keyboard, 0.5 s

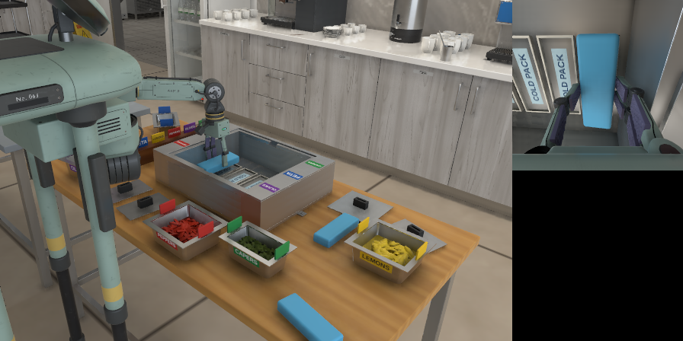R -120 684 1464, 5 100 -4, -73 6 68, 56. Base. Camera 750, 1 44 90, 100 -2 0

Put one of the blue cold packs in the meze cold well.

> d1 f21 w2 k1 l2 x9
